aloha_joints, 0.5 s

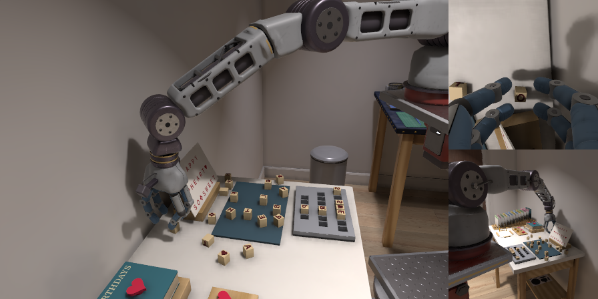R joints -20 82 37 -8 58 48, 943 241 59, 10 -9 -99, 90 -41 12, 26, tips 19 -21 147, 18 21 147, -18 21 146, -18 -21 146. Torso joints 553. Base. Camera 800 862 491, 0 -92 -40, -100 3 -6
[-0.346, 1.427, 0.649, -0.135, 1.009, 0.846, 0.21, 0.019, -0.021, 0.147, 0.018, 0.021, 0.147, -0.018, 0.021, 0.146, -0.018, -0.021, 0.146, 0.553, 0.000, 0.000, 0.000]

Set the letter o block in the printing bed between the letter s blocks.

[-0.348, 1.488, 0.610, -0.143, 0.981, 0.864, 0.21, 0.019, -0.021, 0.147, 0.018, 0.021, 0.147, -0.018, 0.021, 0.147, -0.018, -0.020, 0.146, 0.553, 0.000, 0.000, 0.000]
